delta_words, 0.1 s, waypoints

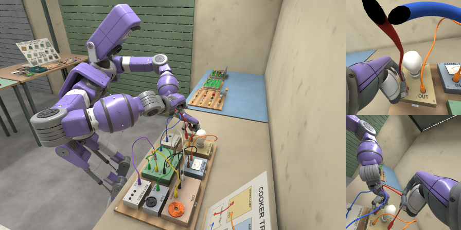R 33 420 739, 33 87 37, 56 -49 66, 0, tips 17 41 107, 19 53 108, 6 45 64, -10 43 56. L 108 632 850, 8 95 -30, -99 4 -14, 0, tips 18 -36 106, 20 -53 108, 6 -45 63, -10 -43 56. Base. Camera 694, 0 50 86, 100 -1 0

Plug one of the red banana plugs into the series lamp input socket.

R away 1 tipaway 0t501505497i502495498m500500500r499500500 L left 3 down 15 near 2 tipaway 0t501491495i500511493m500500500r500500500
